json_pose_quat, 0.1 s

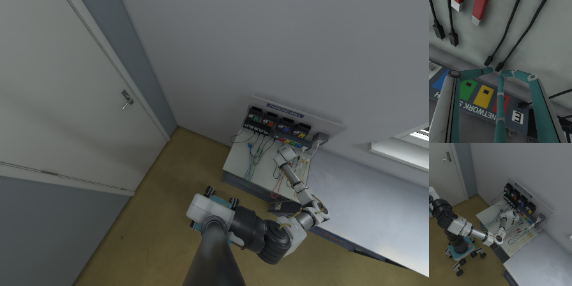R 717 -311 794, 57 -6 -82, 10 100 0, 14, tips 0 -26 200, 6 3 200, -6 3 200. Base. Camera 36 16 1942, 38 18 -91, 41 -91 -1
{"arm": {"position": [0.717, -0.311, 0.794], "rotation": [0.301, 0.046, 0.952, -0.017], "gripper": 0.014, "thumb": [0.000, -0.026, 0.200], "index": [0.006, 0.003, 0.200], "middle": [-0.006, 0.003, 0.200]}, "base": [0.000, 0.000, 0.000]}

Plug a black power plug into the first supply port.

{"arm": {"position": [0.717, -0.310, 0.778], "rotation": [0.300, 0.046, 0.953, -0.016], "gripper": 0.013, "index": [0.006, 0.003, 0.199], "middle": [-0.005, 0.004, 0.200]}}
